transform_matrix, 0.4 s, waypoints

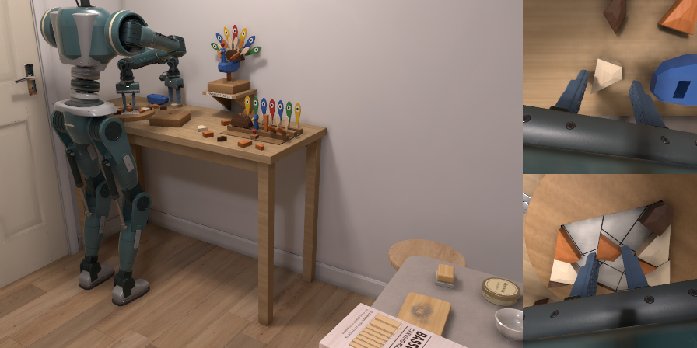R 287 82 47, 0 0 -100, -71 70 0, 31. L 553 26 37, -1 0 -100, 22 98 0, 55. Base. Camera -1414 -1844 643, 78 52 -36, 56 -83 0
right matrix: -0.702 -0.712 -0.003 0.287 -0.712 0.702 0.002 0.082 0.000 0.003 -1.000 0.047; gripper: 0.031
left matrix: -0.976 0.217 -0.008 0.553 0.217 0.976 -0.002 0.026 0.007 -0.004 -1.000 0.037; gripper: 0.055
base: 0.000 0.000 0.000

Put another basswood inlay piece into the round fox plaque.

right matrix: -0.705 -0.709 -0.003 0.286 -0.709 0.705 0.002 0.082 0.001 0.003 -1.000 0.040; gripper: 0.029
left matrix: -0.973 0.230 -0.008 0.553 0.230 0.973 -0.002 0.024 0.007 -0.004 -1.000 0.026
